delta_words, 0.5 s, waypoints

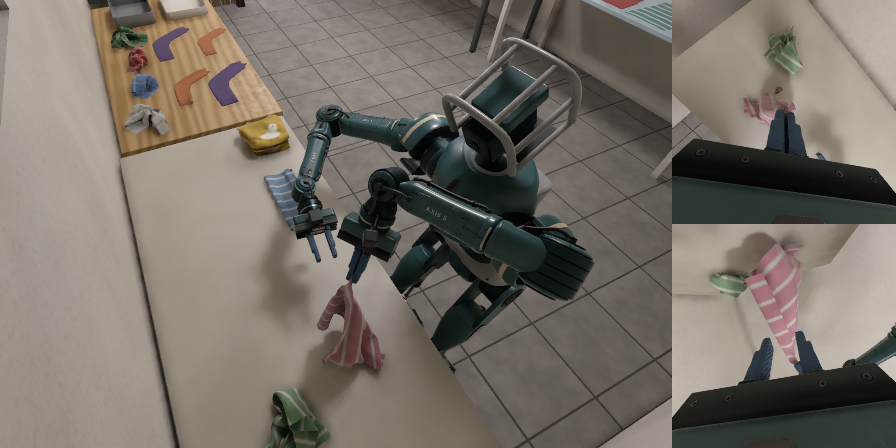R -16 834 591, 31 18 -93, 95 0 32, 32. L 45 702 446, -28 88 -38, -87 -6 49, 2. Base. Camera 1879, 1 77 64, 100 -1 0

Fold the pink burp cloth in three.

R right 2 near 2 tipnear 2 cw 1 tipright 1 L left 10 up 47 away 3 tipnear 5 ccw 5 close 2
